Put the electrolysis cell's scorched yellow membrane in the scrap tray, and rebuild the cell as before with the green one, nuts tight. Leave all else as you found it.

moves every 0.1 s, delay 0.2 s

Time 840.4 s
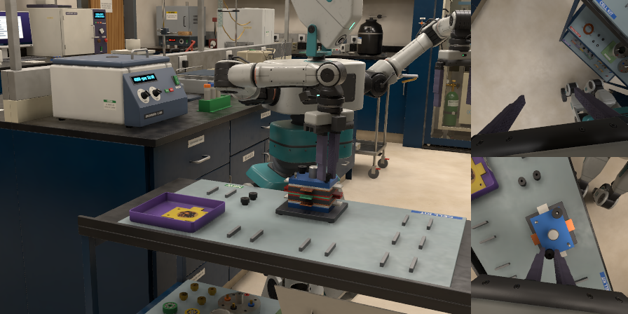C515 R563608600499600500589500546023e500546641 L683575707500600500408500461128e688519781

R500500500500557500500
R500500500500557500500
R499500500500557500500e499494502
R499500500500557500500
R499500500500557500500
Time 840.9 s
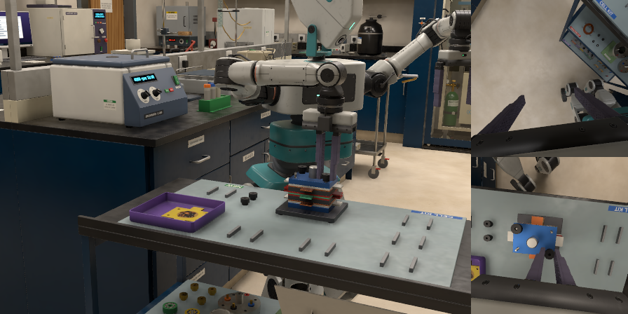C515 R563608600500600500583501444023e500544641 L683575707500600500408500461128e688519781

R499500500500557500500
R499500500500557500500e500493502
R499500500500557500500
R499500500500557500500
R499500500500556500500
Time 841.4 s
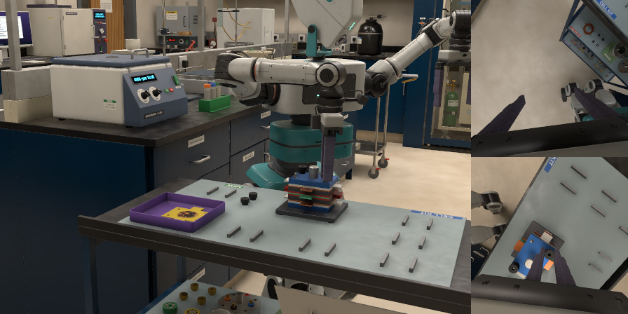C515 R563608600500600500490500401023e500541642 L683575707500600500408500461128e688519781

R499500500500556500500e500493503
R499500500500557500500
R499500500500557500500
R499500500500557500500
R500500501500557500500e503492502
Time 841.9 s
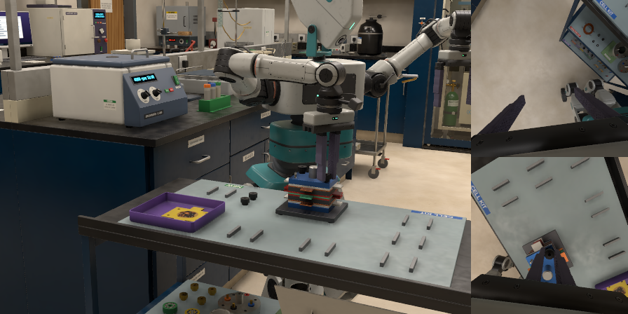C515 R563608600501600500408500461023e501538643 L683575707500600500408500461128e688519781

R500500501501557500500
R500500501501557500500
R500500500500557500500
R500500500500557500500e504490504
R500501500500557500500
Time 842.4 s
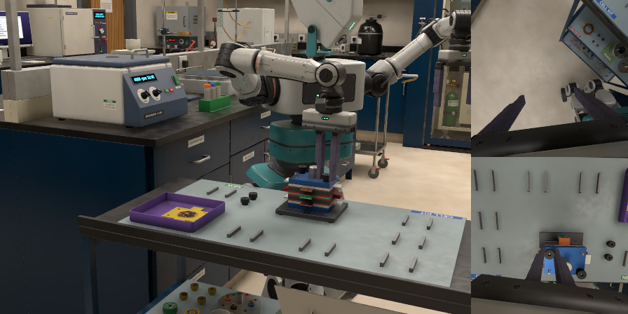C515 R563608600500600500422500563023e502535644 L683575707500600500408500461128e688519781

R500501500500557500500
R500501500500556500500
R500501500500552500510
R500500500500533500500
R500500500500512500500
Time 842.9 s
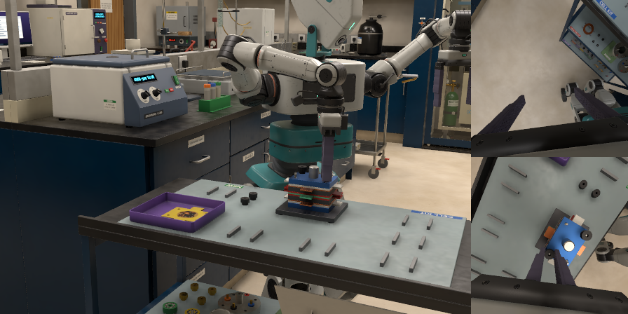C515 R563608600500600500518500598023e504530646 L683575707500600500408500461128e688519781

hold
hold
hold
hold
hold
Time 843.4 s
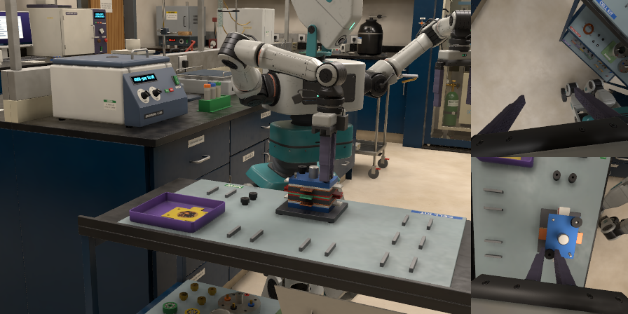C515 R563608600500600500546500589023e504529646 L683575707500600500408500461128e688519781

hold
hold
R500500500500496500500
R500500500500476500500e498501500
R500500500500455500500
R500500500500445500500
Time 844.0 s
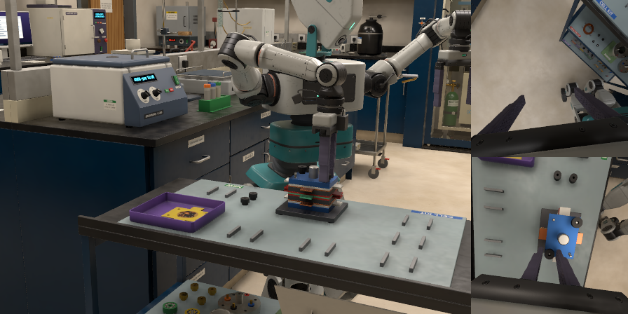C515 R563608600500600500544500590033e504529646 L683575707500600500408500461128e688519781

R500501500500444500500
R500501500500444500500
R500500500500443500500
R499500500500443500500e498505498
R500500500500443500500
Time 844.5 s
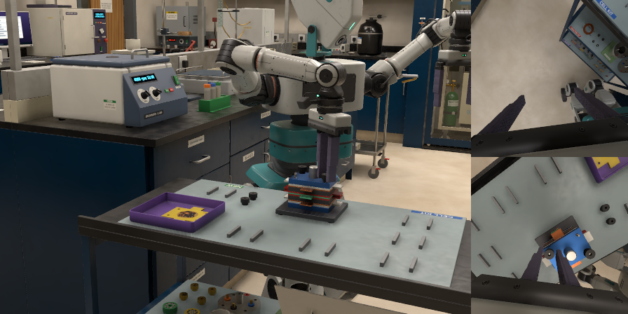C515 R563608600500600500451500587033e502534644 L683575707500600500408500461128e688519781

R500500500500443500500
R500500500500443500500
R500500500500443500500
R500500500499444500500e498504499
R500500500500444500500
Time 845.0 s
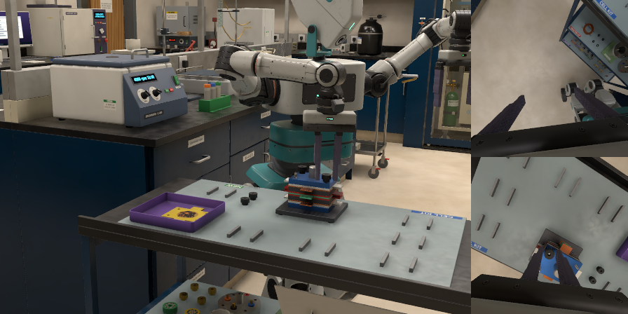C515 R563608600500600500400500498033e501537643 L683575707500600500408500461128e688519781

R500500500500443500500
R500500499500443500500
R500500500500443500500e499504499
R500500500500443500500
R500500500500443500500
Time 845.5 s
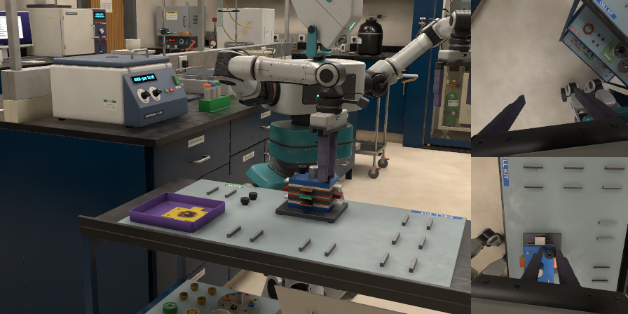C515 R563608600500600500454500411033e500541642 L683575707500600500408500461128e688519781

R500500500500443500500
R500501500500443500500e500503499
R500500500500444500500
R500499500500444500500
R500500500500443500500
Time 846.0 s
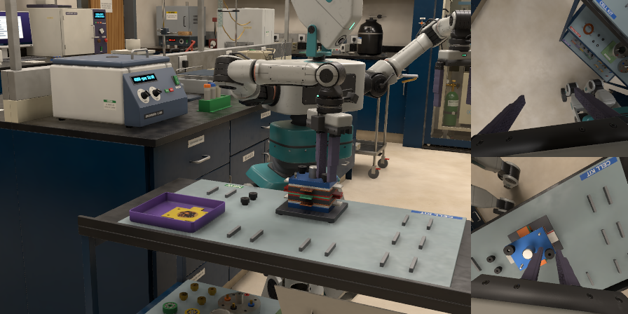C515 R563608600500600500557500418033e500543641 L683575707500600500408500461128e688519781

R500501500500443501500
R500500500500443500500e501501499
R500500500500443500500
R500500500499443500500
R500501500500447500481
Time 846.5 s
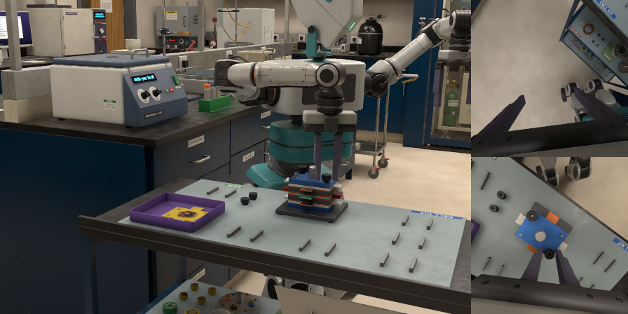C515 R563608600500600500599500511033e500546641 L683575707500600500408500461128e688519781

R500500500500467500500
hold
hold
hold
hold
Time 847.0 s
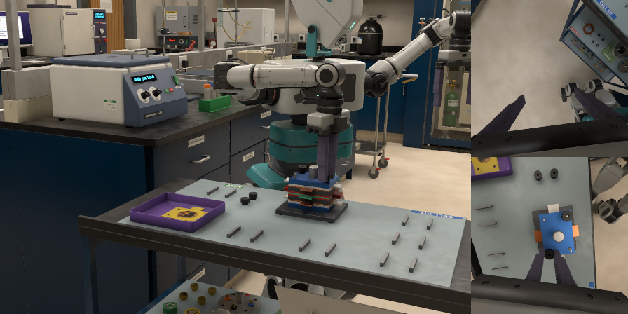C515 R563608600500600500567500574023e499547640 L683575707500600500408500461128e688519781

hold
hold
R500500500500524500500
R500500500500547500500e501494501
R500500500500556500500
R500500500500557500500
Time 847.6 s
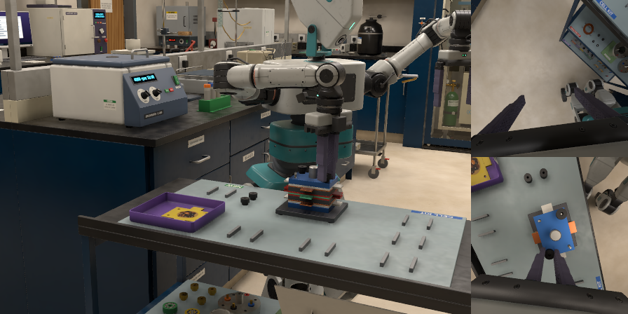C515 R563608600500600500584500555023e499547640 L683575707500600500408500461128e688519781

R500500500500557500500
R500500500500557500500
R500500500500557500500e500494502
R499500500500557500500
R499500500500557500500
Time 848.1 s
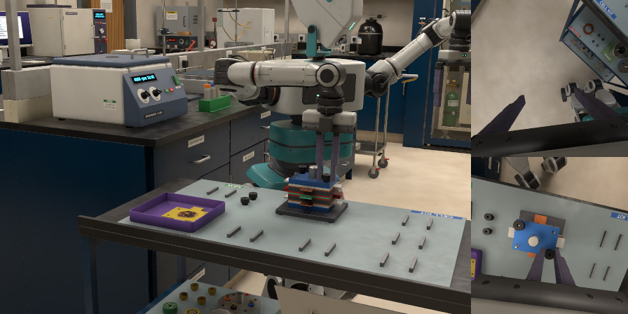C515 R563608600500600500588500453022e500545641 L683575707500600500408500461128e688519781

R499500500500557500500
R499500500500557499500e500493502
R499500500500557499500
R499500500500556500500
R499500500500556500500
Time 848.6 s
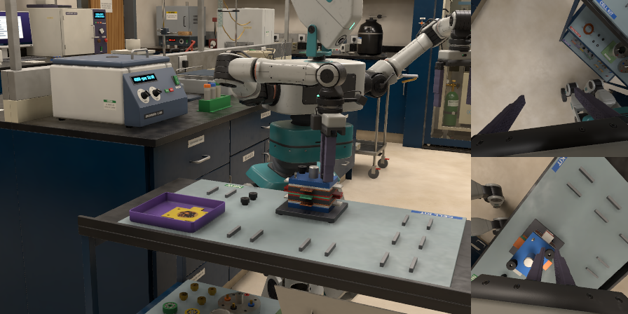C515 R563608600500600500500500400023e500542642 L683575707500600500408500461128e688519781

R499500500500557500500
R499500500500557500500e501493502
R499500500500557500500
R499500500500557500500
R499500500500557499500
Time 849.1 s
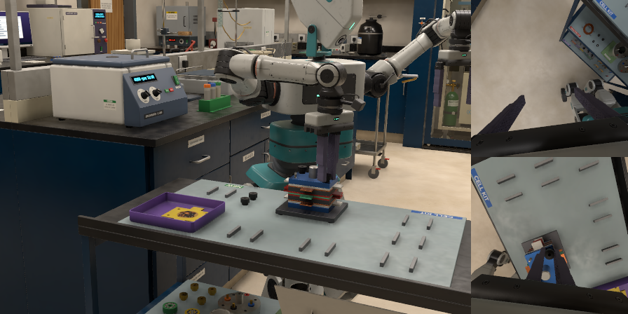C515 R563608600500600500413499452022e501539642 L683575707500600500408500461128e688519781

R500500500500557499500e501492503
R500500501500557500500
R500500500500557500500
R500500500500557500500
R500500500500557500500
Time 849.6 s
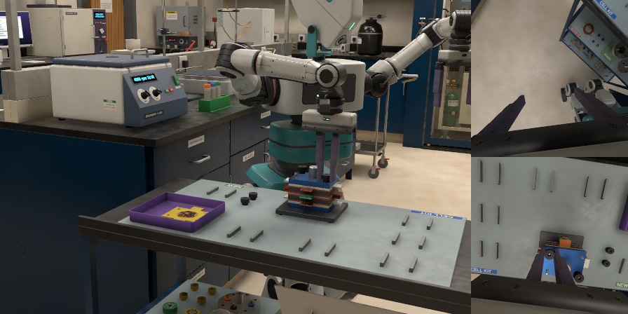C515 R563608600500600500416500554022e502536644 L683575707500600500408500461128e688519781

R500500500500557500500e503490504
R500500500500557500500
R500500500500556500500
R500500500500552500511e504490504
R500500500500533500500
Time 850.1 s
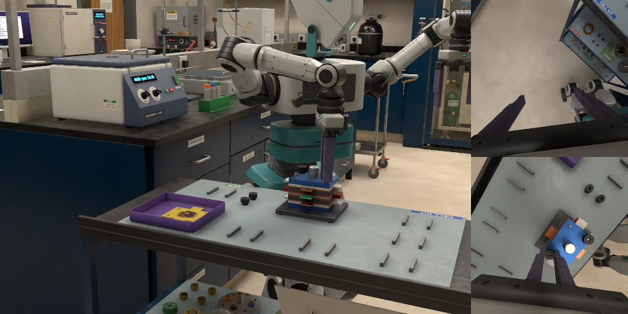C515 R563608600500600500508500600022e503531645 L683575707500600500408500461128e688519781

R500500500500512500500
hold
hold
hold
R500500500500496500500
R500500500500476500500
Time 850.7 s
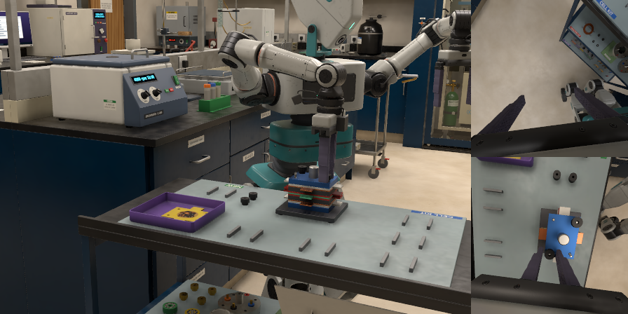C515 R563608600500600500546500589033e505529646 L683575707500600500408500461128e688519781

R500500500500455500500
R500500500500445500500
R500500500500443500500
R500500500500443500500e497506498
R500500500500443500500
